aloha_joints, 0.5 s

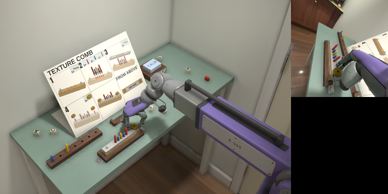R joints 14 86 92 34 -69 -68, 671 -50 60, 0 -1 -100, 69 72 0, 29, tips 15 25 122, 24 70 123, 6 70 123, -9 31 75, -17 31 66. Torso joints 664. Base. Camera 115 638 1030, 43 -60 -68, -81 -59 0
[0.246, 1.496, 0.092, 0.587, -1.199, -1.186, 0.32, 0.015, 0.025, 0.122, 0.024, 0.070, 0.123, 0.006, 0.070, 0.123, -0.009, 0.031, 0.075, -0.017, 0.031, 0.066, 0.664, 0.000, 0.000, 0.000]

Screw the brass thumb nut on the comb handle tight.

[0.249, 1.496, 0.093, 0.594, -1.206, -1.188, 0.19, 0.015, 0.031, 0.122, 0.024, 0.061, 0.122, 0.006, 0.064, 0.123, -0.009, 0.031, 0.078, -0.017, 0.032, 0.071, 0.664, 0.000, 0.000, 0.000]
